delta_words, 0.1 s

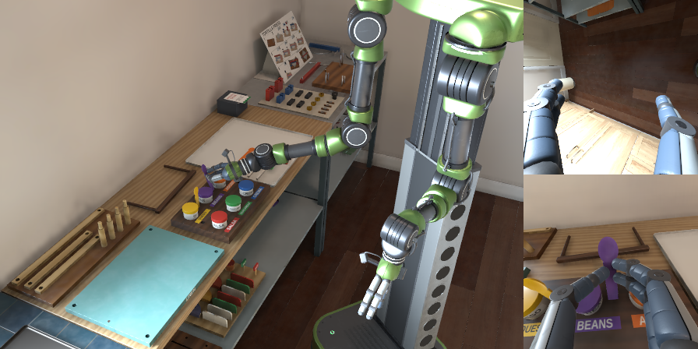R -197 1194 1760, -80 44 40, 44 -1 90, 3, tips 0 -10 144, 12 10 145, -12 10 146. L 300 1139 1045, -35 83 -43, 43 55 72, 126, tips 0 75 145, 12 -74 147, -12 -74 147. Base. Camera 1305, 0 56 83, 100 0 0

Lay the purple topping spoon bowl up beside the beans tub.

R left 1 down 5 away 1 tipaway 1 close 3t500511495i500491496m500489495 L right 0 B500500500
